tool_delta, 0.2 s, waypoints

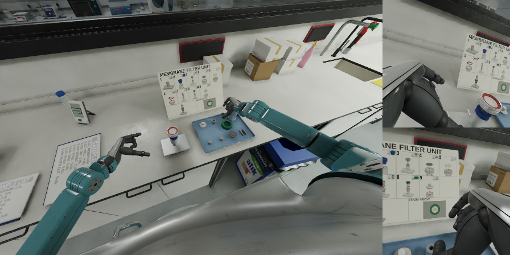R 169 491 508, -52 82 24, 26 -12 96, 30, tips 16 16 107, 16 79 108, 6 43 74. L -212 479 289, 75 50 44, 50 0 -86, 72, tips 15 12 123, 16 -106 124, 6 -44 74. Base. Camera 653, 0 78 62, 100 0 0

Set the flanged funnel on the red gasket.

R461534484493511514499t500500500i500499500m500500498 L500500500500500500499t500500500i500500500m500500500 B500500500
